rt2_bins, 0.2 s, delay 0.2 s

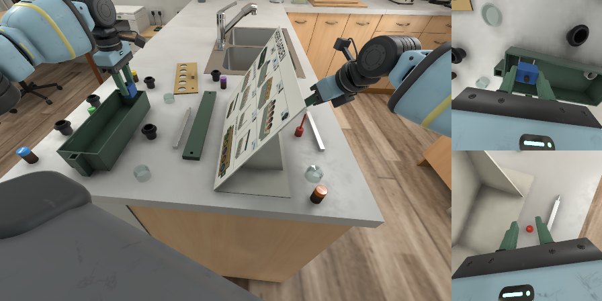R 702 24 1035, 36 46 -81, 79 -61 0, 36. L 552 570 1027, 2 -1 -100, -94 -33 -1, 39. Base. Head 26 47. Camera 170 35 1345, 61 30 -73, 43 -90 0

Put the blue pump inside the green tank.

0 128 128 128 128 128 128 172 128 128 120 128 128 128 255 128 128 128 128 128
